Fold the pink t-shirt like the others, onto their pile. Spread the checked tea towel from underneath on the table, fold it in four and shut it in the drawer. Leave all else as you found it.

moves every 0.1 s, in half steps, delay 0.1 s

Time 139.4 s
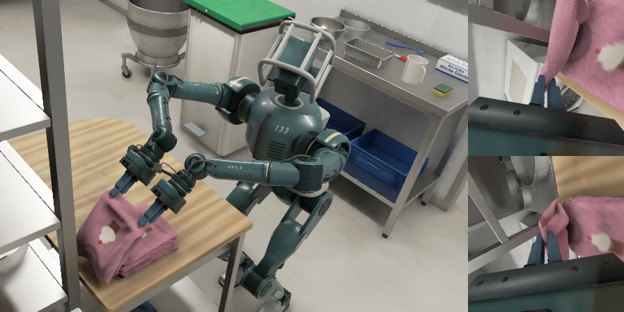C536 R446734507446557438542582539007e463697615 L469733483441557443538582542007e575690502

R520524520503500497500 L520524520502500495500
R520526520503500497500 L522524519502500495500
R520526520505500496500 L520524520505500496500
R520524518504500494500 L520526520505500496500
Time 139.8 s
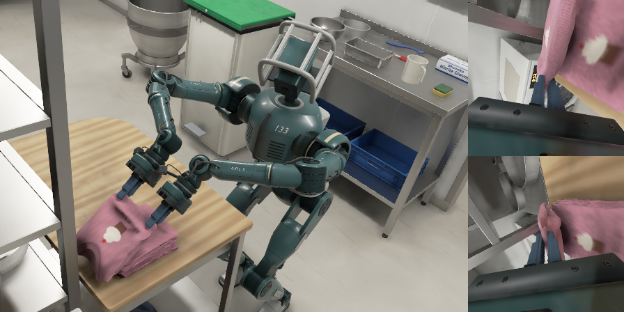C536 R450739511447560440544580541007e462698617 L473738487442560445541580544007e577690501

R520524518 L520526520505500496500
R520524520503500497500 L522524518504500494500
R522526519505500496500 L522524518504500494500
R520524518505500496500 L520524520505500496500
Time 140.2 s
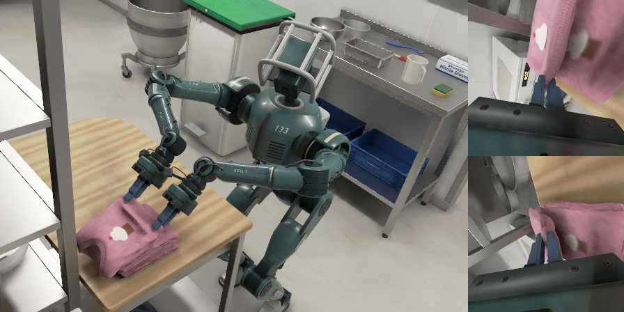C536 R454744515449563441547578543007e461699619 L477743491444564447544577546007e579691500

R520526518504502494500 L520524520505500496500
R520524520504500494500 L520522520505500496500e504498499
R520524520507500495500 L520524520504500494500e506498498
R520524520507500495500 L520524520504500494500e504500499
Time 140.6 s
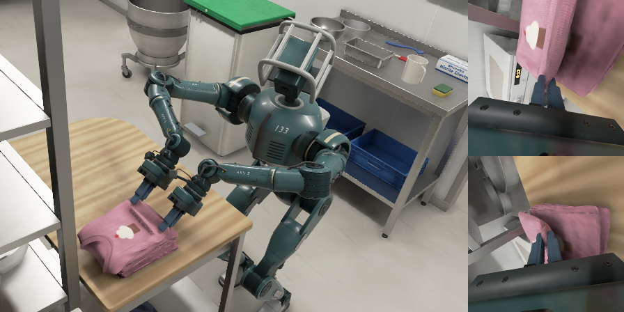C536 R459749519451567444549574545007e460700621 L482748495446567449546574549007e580692499

R522526519505500496500 L522526519504500494500
R520524518504500494500e498500505 L522524518505500496500
R516520515 L519520516503500497500
R511514511503500497500 L512514510503500497500
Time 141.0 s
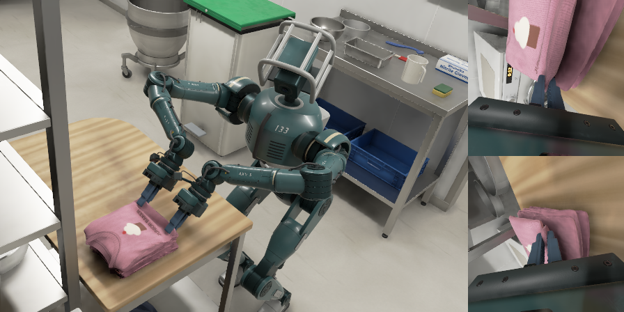C536 R463754523453570445552571547007e459701621 L486753499448570451548572551007e581692498

R507510508 L507508506
L501504504
L501504502
hold
hold
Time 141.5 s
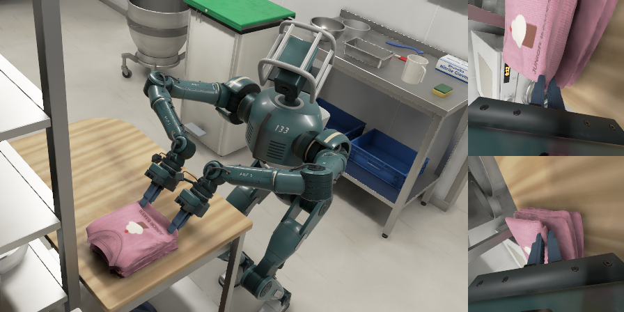C536 R464755524454570446552571547007e459701622 L486754500448570451548571551007e581693498

R501502502500500500500 L501504504500500500500
R501502504499500503500 L504504505498500501500
R504502505496500506500 L505504507495500504500
R505500507494500507500 L505502507494500507500
R505500507494500507500 L505504509494500507500
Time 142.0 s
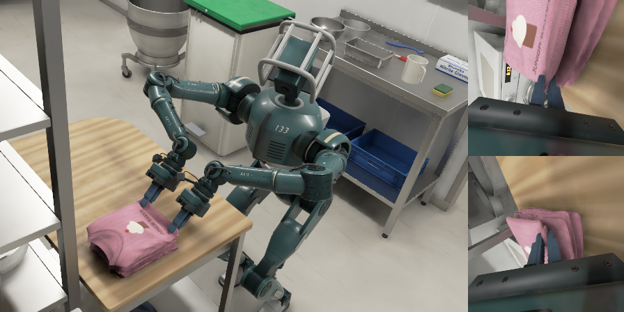C536 R464755525452567444550574546007e459702622 L487754501447567449546574549007e581693498

R507500506494500507500 L507504508494500507500
R507502508494500507500 L507502508494500507500
R505502509492500507500 L507502508494500507500
R504500505494500507500 L505502507496500506500
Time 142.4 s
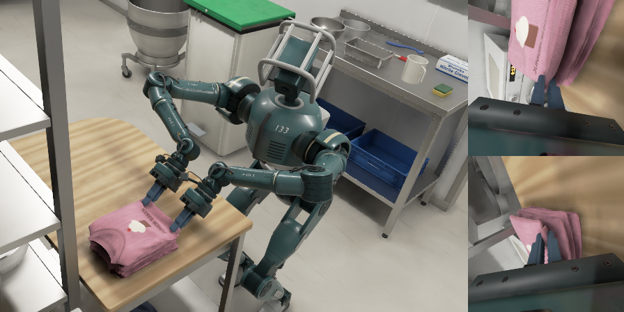C536 R466755526449562441546578542007e458703623 L488754502443562445542579545007e581694497

R503500503 L504502505497500503500
R503500501499500503500
hold
hold
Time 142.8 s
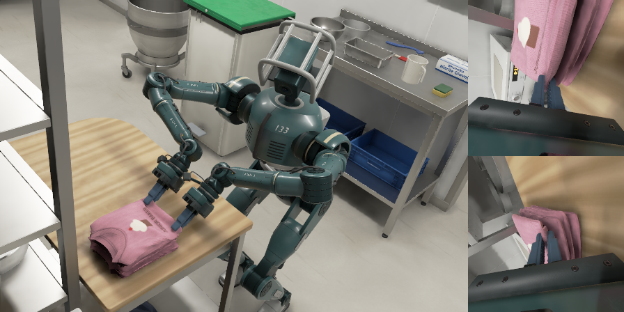C536 R466755527447559439544581540007e458703623 L489754503442559444540581543007e581694497

R501496504497500503513 L501498504497500503513
R504494505495500504522 L504494505496500506522
R508492510497502503500 L510492509
R513492512499500503508 L515494511498500501514
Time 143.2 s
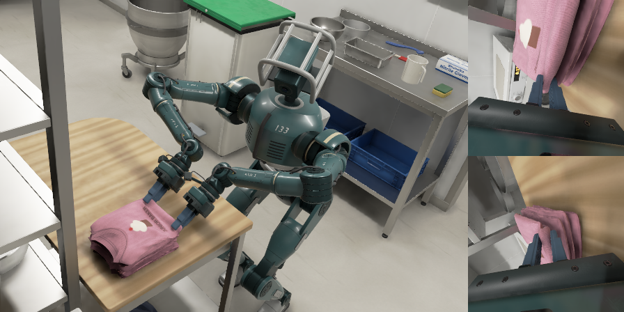C536 R467754528446556438542583538027e458703624 L489753504440556443538583541021e582694497

R516494513 L516496513
R514494514 L514494514e503488503
R516496513e503490501 L516496513
R516498515500500500503 L516496515500500500503
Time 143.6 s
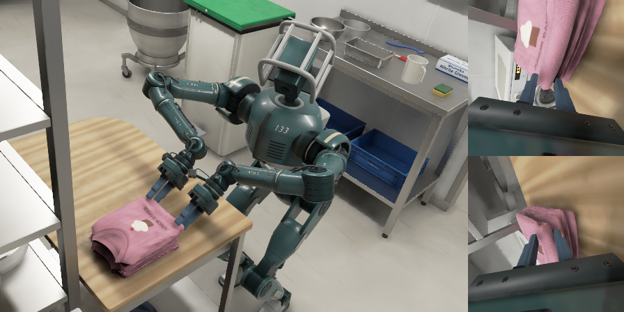C536 R470753531445556438541583538030e458702625 L493752507440556443538583541031e582692498

R516498515 L516496515
R515498516 L515496516
R516496515 L514496514
R516494513502500499503 L514494514
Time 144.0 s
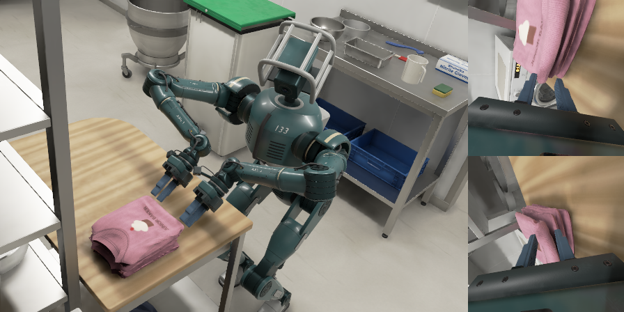C536 R473752534445556438541583538033e458701625 L496751510440556443538583541034e583691497

R516492513 L516492513501500497500
R514490514501502497500 L516490513503500497503
R514488514502500495500 L514488514503500497500
R513488512505500496500 L514488514503500497504
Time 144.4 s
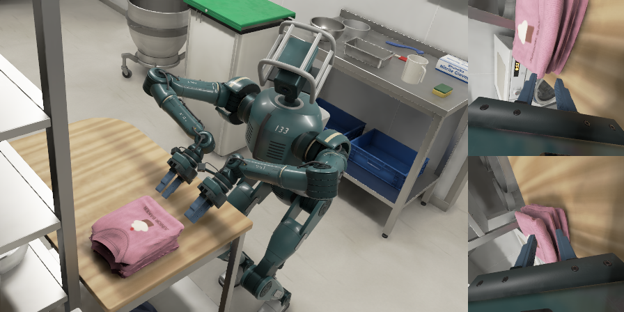C536 R476750537446557438543582538036e458700626 L499749513441557443539582542037e585690498

R513488512505500496500 L513488512505500496500
R515488511505500496503 L512488510504500494500
R513486512504500494500 L511486511504500494500
R511486511504500494500 L511486513506500493500
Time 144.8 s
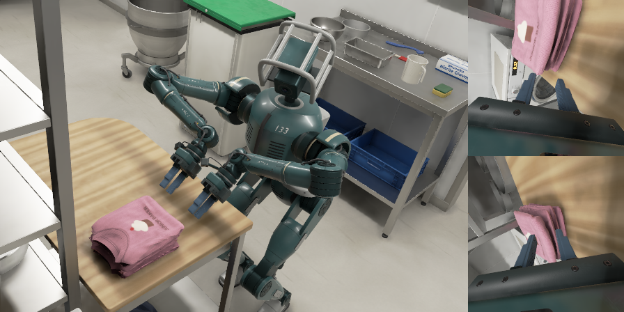C536 R479748540448561440545579541039e459697627 L502747515443561445542579544038e586687498

R507488508505500496500 L510488509
R507492506503500497500 L507490506503500497503
hold
hold
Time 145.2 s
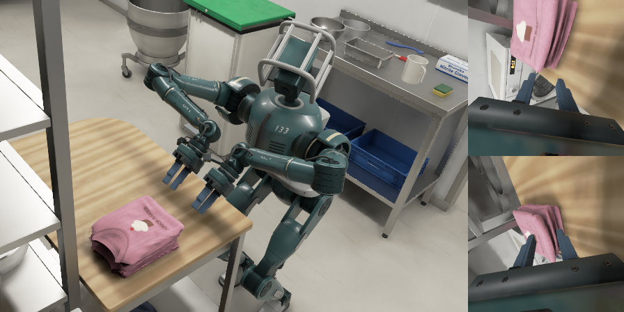C536 R481745541450564442548577543039e459696628 L504744517445564447544577547041e588686498

hold
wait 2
B500499500
B498496500
B497492500
